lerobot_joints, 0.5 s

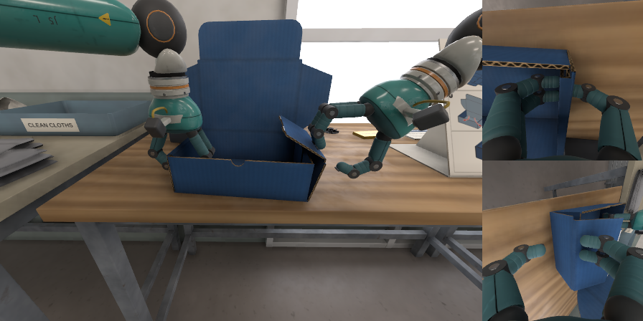R joints 64 76 -50 110 109 -50 -48, 475 -151 66, 8 68 -73, 9 73 68, 47, tips 0 -32 130, 12 31 130, -12 31 130. L joints 89 48 -68 96 -104 86 150, 516 105 18, 5 -1 -100, 13 99 0, 5, tips 0 12 128, 12 -9 128, -12 -10 128. Torso joints 417. Base. Head -1 26. Camera 191 -2 199, 90 -1 -43, -2 -100 0
{"right_j1.pos": 63.8, "right_j2.pos": 75.6, "right_j3.pos": -49.7, "right_j4.pos": 109.8, "right_j5.pos": 109.0, "right_j6.pos": -50.2, "right_j7.pos": -47.7, "right_grip.pos": 37, "right_thumb_x.pos": 0.0, "right_thumb_y.pos": -32.4, "right_thumb_z.pos": 129.6, "right_index_x.pos": 11.5, "right_index_y.pos": 31.4, "right_index_z.pos": 129.7, "right_middle_x.pos": -11.5, "right_middle_y.pos": 31.1, "right_middle_z.pos": 129.6, "left_j1.pos": 89.1, "left_j2.pos": 47.7, "left_j3.pos": -67.7, "left_j4.pos": 96.2, "left_j5.pos": -104.3, "left_j6.pos": 85.8, "left_j7.pos": 149.5, "left_grip.pos": 4, "left_thumb_x.pos": 0.0, "left_thumb_y.pos": 12.1, "left_thumb_z.pos": 127.9, "left_index_x.pos": 11.5, "left_index_y.pos": -9.5, "left_index_z.pos": 128.1, "left_middle_x.pos": -11.5, "left_middle_y.pos": -9.5, "left_middle_z.pos": 128.2, "t1.pos": 416.9, "forward.pos": 0.0, "left.pos": 0.0, "turn_left.pos": 0.0, "pan.pos": -0.9, "tilt.pos": 25.9}

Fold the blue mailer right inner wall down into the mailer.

{"right_j1.pos": 77.4, "right_j2.pos": 67.2, "right_j3.pos": -58.0, "right_j4.pos": 111.5, "right_j5.pos": 91.8, "right_j6.pos": -59.3, "right_j7.pos": -25.3, "right_grip.pos": 37, "right_thumb_x.pos": 0.0, "right_thumb_y.pos": -32.2, "right_thumb_z.pos": 129.6, "right_index_x.pos": 11.5, "right_index_y.pos": 31.5, "right_index_z.pos": 130.8, "right_middle_x.pos": -11.5, "right_middle_y.pos": 32.6, "right_middle_z.pos": 131.6, "left_j1.pos": 88.8, "left_j2.pos": 47.2, "left_j3.pos": -68.1, "left_j4.pos": 95.5, "left_j5.pos": -104.6, "left_j6.pos": 85.3, "left_j7.pos": 149.3, "left_grip.pos": 0, "left_thumb_x.pos": 0.0, "left_thumb_y.pos": -0.9, "left_thumb_z.pos": 121.3, "left_index_x.pos": 11.5, "left_index_y.pos": -0.7, "left_index_z.pos": 124.1, "left_middle_x.pos": -11.5, "left_middle_y.pos": -0.9, "left_middle_z.pos": 123.9, "t1.pos": 416.2, "forward.pos": 0.0, "left.pos": 0.0, "turn_left.pos": 0.0, "pan.pos": -0.9, "tilt.pos": 25.9}
